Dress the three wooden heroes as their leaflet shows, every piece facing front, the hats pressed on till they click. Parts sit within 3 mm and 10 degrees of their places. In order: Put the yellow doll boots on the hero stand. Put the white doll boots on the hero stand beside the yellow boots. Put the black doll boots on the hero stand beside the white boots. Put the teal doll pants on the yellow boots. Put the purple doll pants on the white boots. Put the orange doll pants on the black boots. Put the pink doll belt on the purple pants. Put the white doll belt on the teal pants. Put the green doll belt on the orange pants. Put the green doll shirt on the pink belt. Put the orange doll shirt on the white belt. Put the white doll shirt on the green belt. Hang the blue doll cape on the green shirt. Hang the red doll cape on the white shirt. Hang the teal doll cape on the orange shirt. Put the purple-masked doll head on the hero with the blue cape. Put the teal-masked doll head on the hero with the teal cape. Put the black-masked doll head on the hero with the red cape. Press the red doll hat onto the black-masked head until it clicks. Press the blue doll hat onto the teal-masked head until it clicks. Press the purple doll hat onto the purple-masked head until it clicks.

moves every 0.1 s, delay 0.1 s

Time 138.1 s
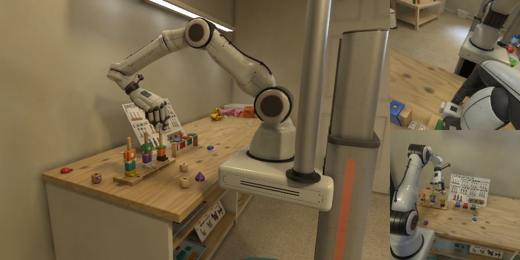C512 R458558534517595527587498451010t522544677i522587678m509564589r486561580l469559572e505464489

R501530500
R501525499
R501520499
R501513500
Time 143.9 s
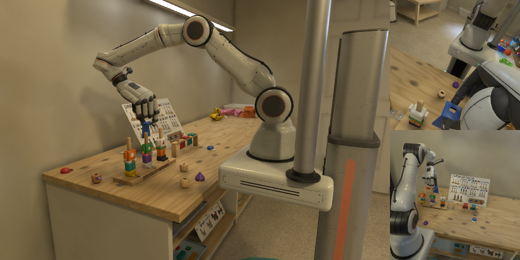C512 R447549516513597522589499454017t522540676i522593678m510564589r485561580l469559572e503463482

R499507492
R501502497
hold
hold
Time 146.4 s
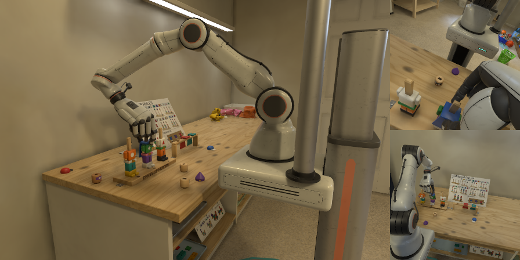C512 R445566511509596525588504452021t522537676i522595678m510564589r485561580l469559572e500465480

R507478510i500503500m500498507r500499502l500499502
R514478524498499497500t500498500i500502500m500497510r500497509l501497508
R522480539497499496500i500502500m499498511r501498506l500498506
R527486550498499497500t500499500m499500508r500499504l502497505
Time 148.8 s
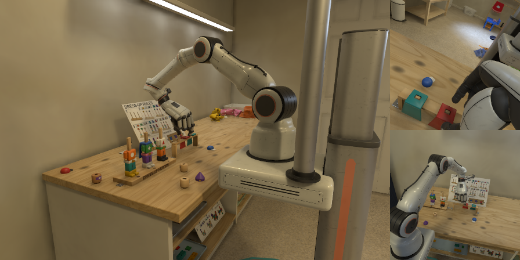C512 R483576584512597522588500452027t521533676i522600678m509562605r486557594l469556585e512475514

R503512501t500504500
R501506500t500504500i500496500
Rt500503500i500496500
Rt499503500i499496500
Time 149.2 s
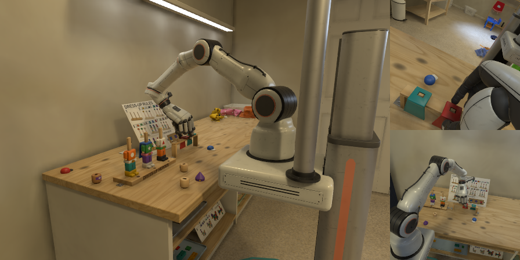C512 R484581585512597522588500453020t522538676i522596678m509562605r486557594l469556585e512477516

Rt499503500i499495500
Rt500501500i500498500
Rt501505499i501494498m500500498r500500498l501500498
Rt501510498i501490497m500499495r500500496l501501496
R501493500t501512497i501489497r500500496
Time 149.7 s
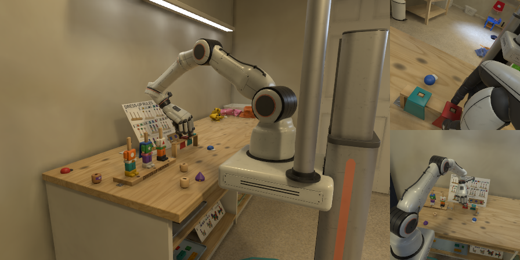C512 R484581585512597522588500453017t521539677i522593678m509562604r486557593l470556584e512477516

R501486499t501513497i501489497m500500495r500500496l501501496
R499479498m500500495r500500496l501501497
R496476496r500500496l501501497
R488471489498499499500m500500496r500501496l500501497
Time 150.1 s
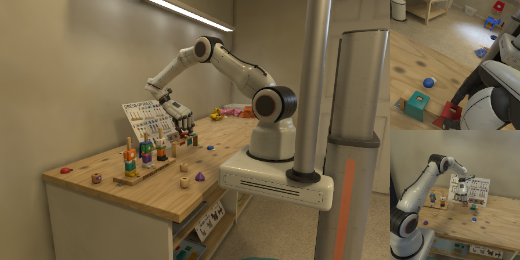C512 R484574585512597522588500453016t521540676i522593678m509561597r486557587l470557579e513474514

R480468478497499498500m500500496r500501496l500500497
R475468466498499498500m500500496r500501496l500501497
R475471457m500501496r499501496l500501497
R475475451501499499500
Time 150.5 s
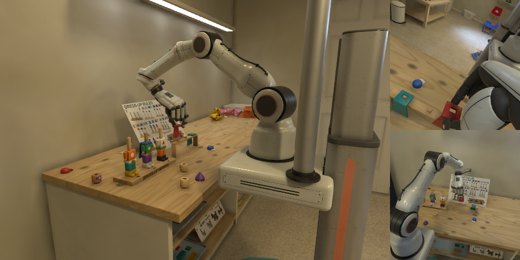C512 R474561573513597519589498454016t521540676i522593678m509561592r486558583l470558575e511471509

R476479448502500500500m500502498r499502498l500501498
R477483448
R478485448501501500500
R482490454500502500500
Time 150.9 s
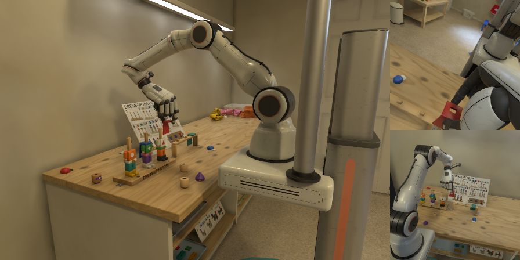C512 R464552552512597522589499455017t521540676i521593678m509563590r485560580l469560572e510463497

R485493460m500501499r500501499
R490501472499501501500
R494506480
R498506490
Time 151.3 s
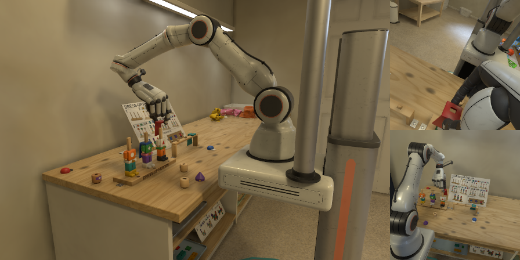C512 R458551536512597523588500453017t521540676i521593678m509564589r486561580l469560572e508461490

hold
R501499500
hold
R501500500
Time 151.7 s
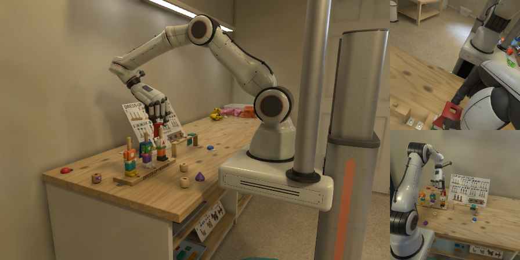C512 R457552534512597522588500453017t521540676i521593678m509564589r486561580l469560572e508461489

R502503500501500502500
R503507500502500504500
R502508499501500504500
R501508499501500502500
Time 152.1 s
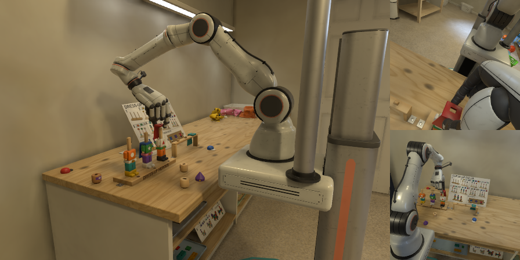C512 R457554535509597524588504453017t521540676i521593678m509564589r486561580l469560572e509460489

R501510500
R501514500500500501500
R501520500
R502523500
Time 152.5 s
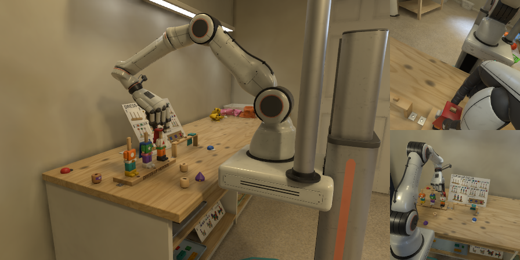C512 R457560535508597525588505453017t521540676i521593678m509564589r486561580l469560572e509460489

R502521500
R501514500
R501507499
hold
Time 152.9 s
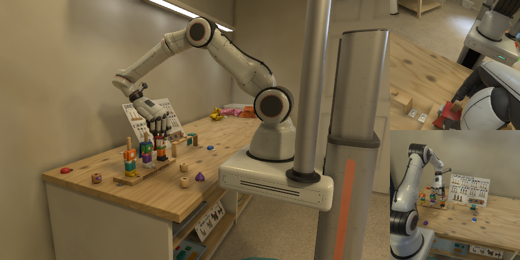C512 R457568535508597525588505453017t521540676i521593678m509564589r486561580l469560572e506463490

hold
hold
R501498500t500509498i501492499
Rt500503499i500497499
R501497500t500499500i500501500
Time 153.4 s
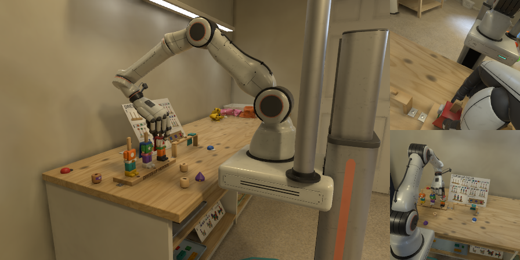C512 R457568535507597525588505453017t521540676i521593678m509564589r486561580l469560572e507463490

R501496500t500499500
R501492500t500498500i500502500
R501488501t500498500i500502500
R503483505t500495500i500505500m500499503r500499502l500499502
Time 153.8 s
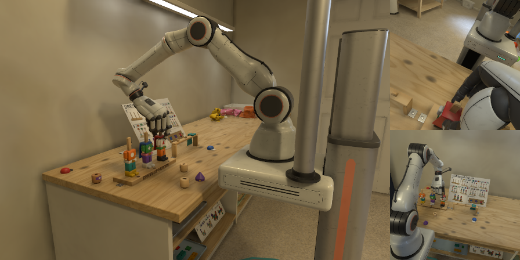C512 R457566535507597525588505453021t521538676i521595678m509564589r486561580l469560572e507462490

R508482513500500499500i500504500m500499508r500496505
R516488528501500497500m500499508r500498508l501497507
R523497542501500496500m500500509r500499505l501498504
R527501552502500496500m500500504r500500503l501498507
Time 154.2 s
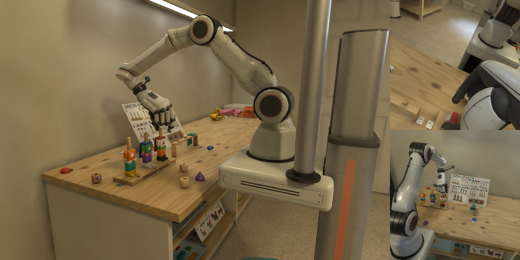C512 R462560543510596525588503453027t521533676i521600678m509563597r486558586l469557577e509461491

R528501556503500497500m500500503r500500503l501499506
R530503557503500496500m499500503
R530505557503500496500r500500503
R529509556503500496500m500500503r500500503l500500501
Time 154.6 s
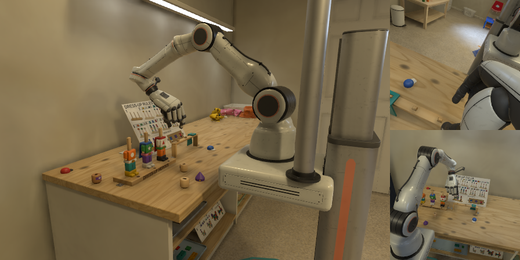C512 R474561568514595527588500453027t521533676i521600678m509563602r486558590l470556583e511465501

R527511554504500497500m500500503r500500503
R523514546504500498500
R520516538505500499500m500499502r500499502
R515518527504500500500
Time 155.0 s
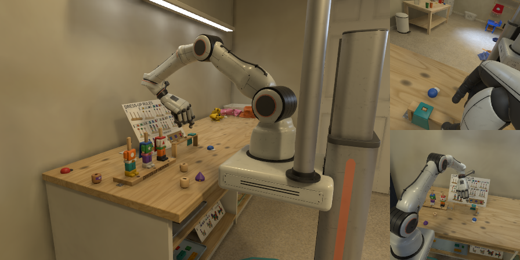C512 R485567590518594530588498452027t521533676i521600678m509562605r486558593l469556584e512473513

R511516517503500500500m500500501
R505510508
R502503502
hold
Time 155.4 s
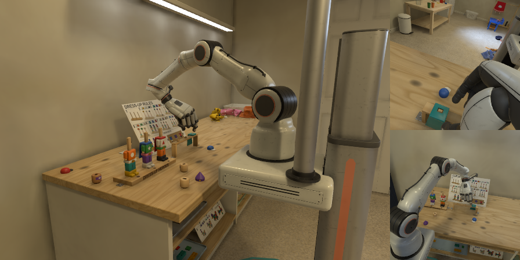C512 R489572597519593533588499452027t521533676i521600678m509562605r486557594l469556584e513478517

hold
hold
hold
R506503506
R511508512
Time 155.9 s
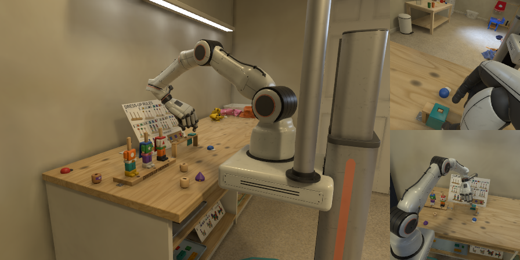C512 R489572596518592533588500452027t521533676i521600678m509562606r486557594l469556584e513477517

R511512512
R508514509t501503500i500498500
R505513505t501505500i500496500
R503512502i500496500
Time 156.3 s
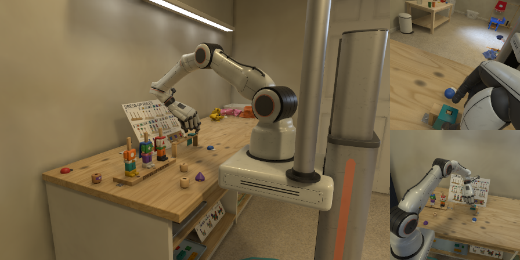C512 R493577601519593533588500452026t521534676i521600678m509562606r486557594l469556584e514481520

R500506499t500504500i500496500
R500501499t500503500i500496500
Rt500503500i500496500
R501499499t500499500i500495500
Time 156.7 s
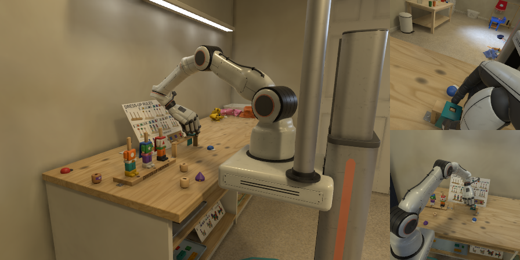C512 R493581602519592533588500452018t522539677i522596678m509562606r486557594l469556584e513482521

Rt500502499i500497499m500500499r500501499
Rt500508498i500493498m500500496r500501497l501500498
R500498499t501514497i501490497m500499495r500500496l501501496
R500493499m500500495r500500496
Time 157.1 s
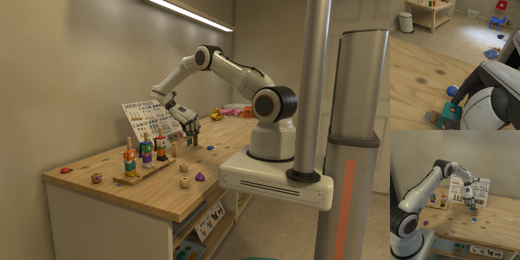C512 R493581602518592533588500452017t522540676i522593678m509562603r486557592l470556583e513482521

R500486499i502489497m500500495r500500496l501501496
R498480496m500500496r500500496l501501497
R494476492m500500496r500501496l501501497
R486475480m500500496r500501496l500501497
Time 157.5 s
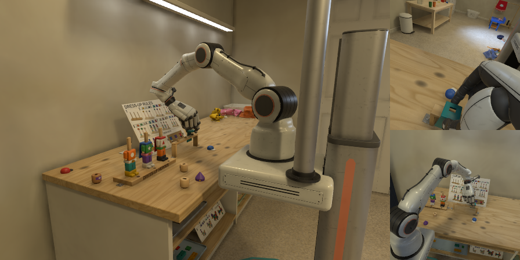C512 R492574601518593533588500453016t522540676i522593678m509562597r486557587l470557578e514480520

R477475469500500499500m500500496r500501496l500501497
R471476459m500500496r499501496l500501497
R468477454500501498500
R468478452m500501497r499501497l500501498
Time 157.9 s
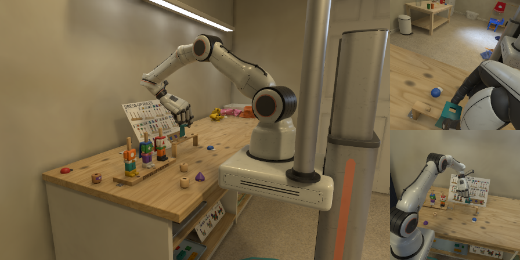C512 R481564587518592534588500453016t522540676i522593678m509562592r486558582l470559574e512473512

R468479450
R469480450m500502498r500502498
R469482449
R469484447
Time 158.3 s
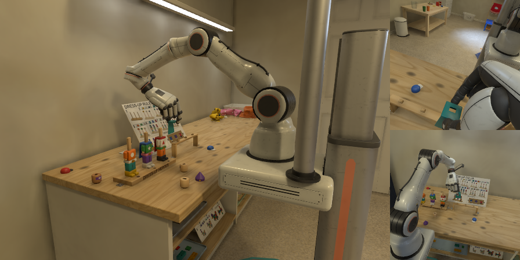C512 R467555565520592534588499452017t522540676i522593678m509564589r486560580l469560573e507469502

R470487448
R471489448
R471491446
R473493444
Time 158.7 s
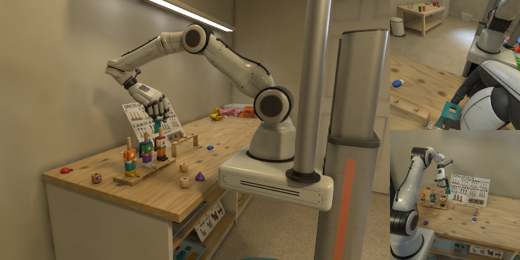C512 R454549542520592534588499452017t522540676i522593678m509564589r486560580l469560573e503468492

R474496444500501501500
R476498444
R477500443499500501500
R480501444499499501500
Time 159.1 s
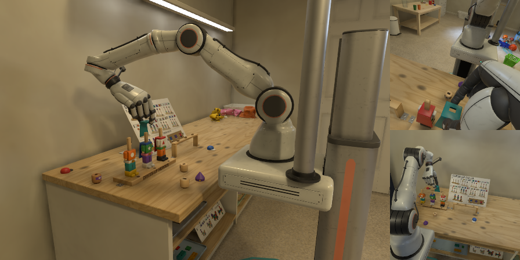C512 R443548518519592535588500452017t522540676i522593678m509564589r486560580l469560573e498469482

R482502445
R485503451
R488505460
R492508471
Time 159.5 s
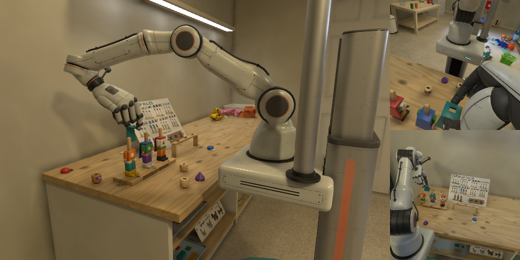C512 R435549495519592535588500453017t522540676i522593678m509564589r486560580l469560573e493472472

R495510480498499501500
R498506491
R501502497499500501500
hold
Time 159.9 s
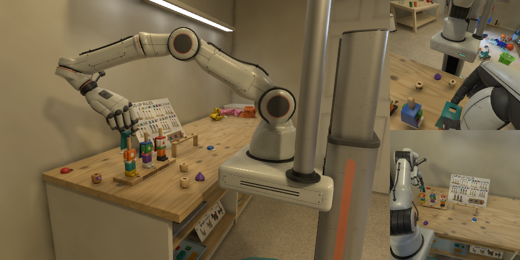C512 R433552487518592534588500453017t522540676i522593678m509564589r486560580l469560573e491475468

R501499500
hold
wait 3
R502499501
hold
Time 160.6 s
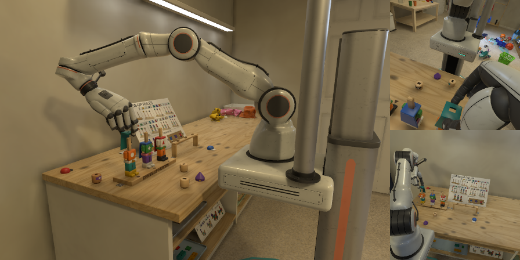C512 R432552487518592534588500453017t522540676i522593678m509564589r486560580l469560573e491475468

R502499501
hold
hold
R502502501502501502500
R501506500503501503500
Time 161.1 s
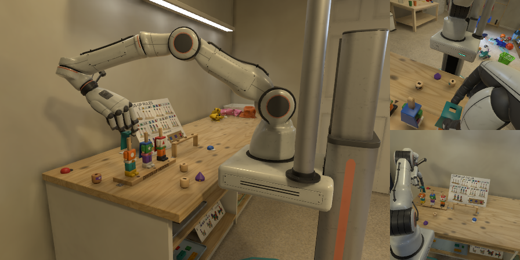C512 R433552487518592534588500453017t522540676i522593678m509564589r486560580l469560573e491474469

R501507499503501503500
R501506499502501503500
R502508500
R502512500t502512497i501490498r500501499
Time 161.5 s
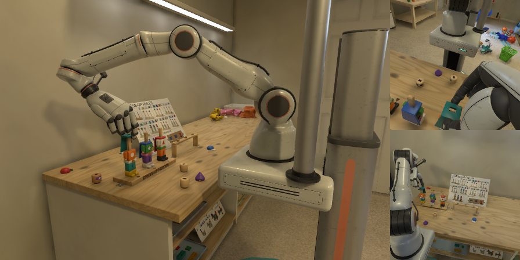C512 R432555487515591538587506452017t522540676i522593678m509564589r486560580l469560573e492473468

R501520501
R501525501
R502523500
R502517500500500501500
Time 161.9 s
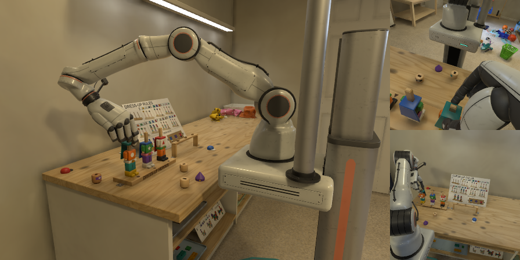C512 R432564488515591538587506451017t522541676i522593678m509564589r486561579l469560573e491475468

R502508500
R502502500
hold
hold
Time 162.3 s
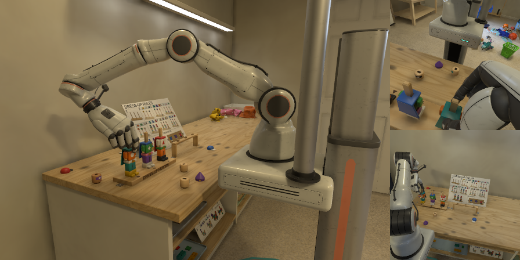C512 R433569488515591538587506451017t522540676i522593678m509564589r486561579l469560573e490476468

R501499500t501509498i501493498
R501498500t500503499i500497499
R501497500t500499500i500501500
R501495500t500499500i500501500
R501492501t500498500i500502500
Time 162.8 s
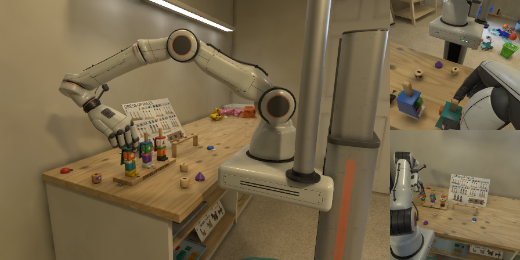C512 R433568487514592538587506451019t522539676i522594678m509564589r486561579l469560573e490476468

R501489501t500498500i500502500
R500485498500499500500t500495500i500504500m500499503r500499502l500499502
R497483494499497500500i500504500m500499508l500500504
R489489485497490500500m500499508r500497509l500499505
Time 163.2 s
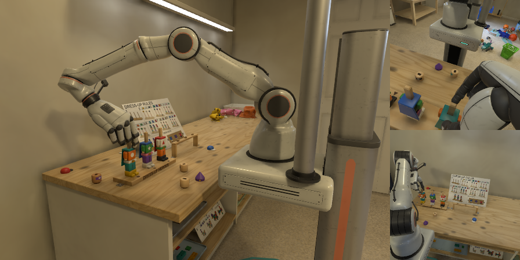C512 R432563487514592538588506453024t522535676i522598678m509563591r486560580l469559574e491475468

R481499477496483500500m499500509r500498506l502496506
R475510475495478499500t499499500m499499508l501497507
R472517480494475498500m500500503r500500503
R473521487495473498500m500500503
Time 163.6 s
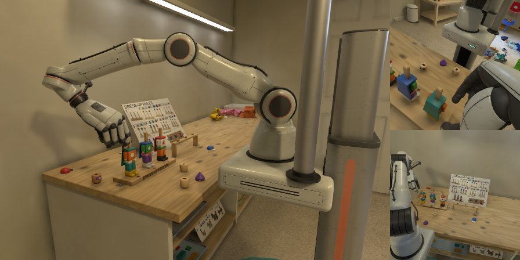C512 R422564477505594533597503477027t522533676i522600678m509562602r486558587l470556582e488480462

R474523491495473499500m500500503r500500503l501500502
R477522494496474500500m500500503r500500503
R479522498496475500500m500500502r500500503
R482520499496477500500r500500503
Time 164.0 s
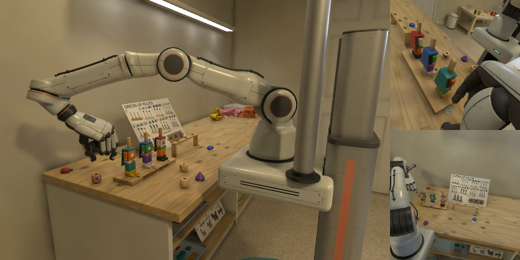C512 R411574473497596526599499516027t521533676i522600678m509562605r486558591l470556584e483491456

R485518500497481500500r500499502
R488518502498486501500
R492517504498490501500
R497509503
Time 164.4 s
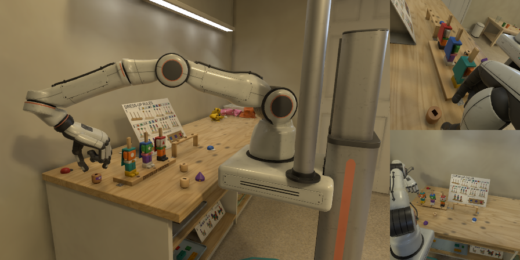C512 R404583473492598520592499540027t521533676i522600678m509562605r486557594l470556584e481495453

R499502501
hold
R501499501
hold
hold
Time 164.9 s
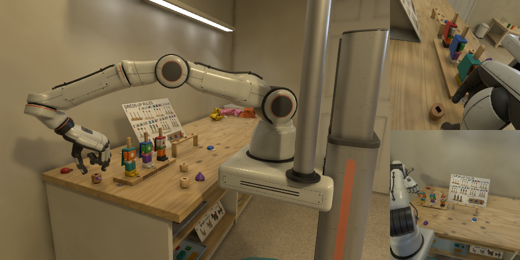C512 R403585474491598519591500542027t521533676i522600678m509562605r486557594l470556584e481496453

R499506509
R497513518
R498519518
R499520511t500502500i499498500
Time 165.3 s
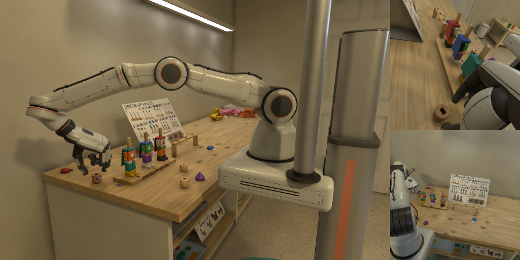C512 R403588477491598519591500542027t521533676i522600678m509562605r486557594l470556584e480499455

R500519505t500504500i499496500
R500516503t500504500
R500508502t500504500i500495500
Rt500503500i500495500
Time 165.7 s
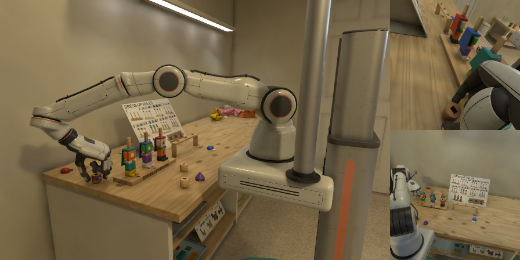C512 R402596481491598519591500542022t521536676i521598678m509562605r486557594l470556584e479504456

Rt500503500i500495500
Rt500503500i500495500
Rt500499500i500499500
Rt500503499i500496499m500500499r499501499l500500499
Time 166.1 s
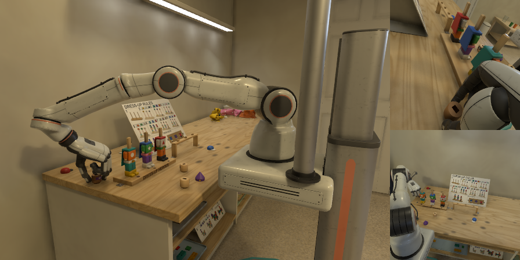C512 R402597481491598519591500542018t522539677i521593678m509562605r486557594l470556584e479504456

R502498500t500507498i501492498m500499495r500500496l500500496
R502490500t501509498i501492498r500500496l501500496
R502479501500500499500t501509498i501491498m500500495r500500496l501501496
R506467504501501498500m500500495r500500496l501501496
